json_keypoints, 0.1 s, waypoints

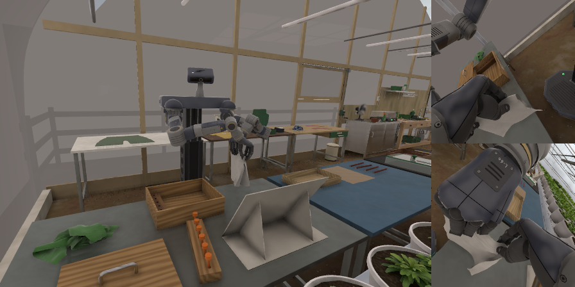R 478 103 223, 0 0 -100, 1 100 0, 0, tips 16 40 124, 22 53 126, 5 53 127, -12 47 122, -28 49 109. L 363 104 225, 0 0 -100, 2 100 0, 0, tips 14 -37 125, 21 -51 126, 2 -51 126, -12 -48 122, -28 -49 109. Base. Camera 1475 -629 589, -86 46 -23, 47 88 3
{"right": {"points": [477.1, 103.1, 343.2, 477.5, 92.9, 223.2, 477.7, 112.9, 223.1], "thumb": [16.3, 39.8, 124.1], "index": [22.4, 52.8, 126.2], "middle": [5.4, 52.7, 126.9], "ring": [-12.3, 47.0, 121.6], "little": [-28.1, 49.2, 108.7]}, "left": {"points": [363.8, 103.8, 344.8, 363.6, 113.9, 224.8, 363.3, 93.9, 224.8], "thumb": [14.4, -36.9, 124.7], "index": [21.2, -50.8, 125.7], "middle": [1.5, -50.6, 126.1], "ring": [-12.5, -47.6, 122.3], "little": [-27.8, -48.9, 109.3]}, "base": [0.0, 0.0, 0.000]}

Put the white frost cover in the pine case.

{"right": {"points": [478.1, 105.2, 343.2, 477.3, 94.5, 223.2, 477.6, 114.5, 223.1], "thumb": [19.5, 71.4, 108.1], "index": [19.3, 33.6, 117.3], "middle": [5.1, 40.1, 120.1], "ring": [-12.2, 47.8, 121.5], "little": [-27.5, 50.0, 109.2]}, "left": {"points": [363.9, 104.7, 344.8, 363.4, 114.7, 224.7, 363.3, 94.3, 224.8], "thumb": [19.2, -71.3, 108.1], "index": [19.0, -32.9, 117.1], "middle": [4.7, -39.3, 120.1], "ring": [-12.3, -47.6, 121.9], "little": [-27.8, -49.2, 109.3]}, "base": [16.4, -51.9, -0.006]}
